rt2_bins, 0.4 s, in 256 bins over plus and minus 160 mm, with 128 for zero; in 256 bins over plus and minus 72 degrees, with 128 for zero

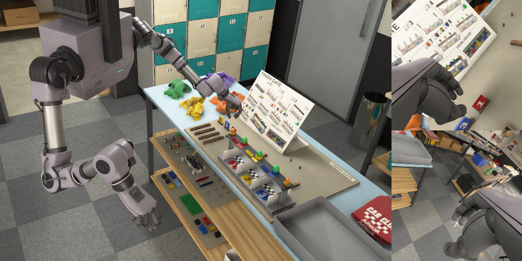R 481 -330 324, 0 0 -100, 100 0 0, 43, tips 15 18 124, 23 76 125, 5 76 125, -11 40 65, -27 38 59. L 317 647 126, 1 -1 -100, -76 -65 0, 17, tips 15 -31 124, 22 -63 125, 5 -63 125, -11 -40 66, -27 -38 59. Base. Camera 979 -952 1203, -40 72 -57, 86 51 4

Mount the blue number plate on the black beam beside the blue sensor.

0 128 128 128 128 128 128 143 128 128 128 128 128 128 128 128 128 128 128 128 128 128 128 68 165 106 128 128 156 209 128 128 128 128 128 128 128 128 128 128 128 128 128 128 128 128 128 128
